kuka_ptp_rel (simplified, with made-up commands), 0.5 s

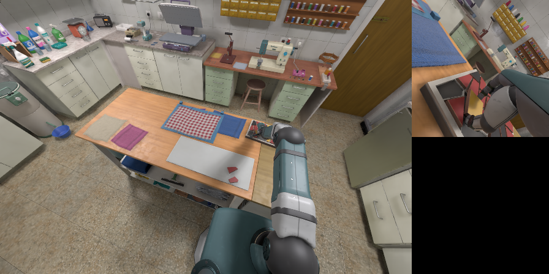R joints -3 78 64 -12 -10, 798 48 46, 23 -10 -97, 96 19 21, 24, tips 15 19 124, 15 71 125, 6 44 69. Torso joints 851. Base. Head 19 53. Camera 10 198 914, 57 20 -80, 33 -94 0

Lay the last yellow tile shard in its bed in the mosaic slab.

PTP_REL {A1 -0.10, A2 0.18, A3 -0.07, A4 -0.14, A5 -0.62}
GRIP(21.4)
SET_thumb({thumb_x 0.3, thumb_y -2.8, thumb_z 0.4})
SET_index({index_x -1.1, index_y 3.5, index_z 1.0})
SET_middle({middle_x 0.0, middle_y -0.6, middle_z 2.0})
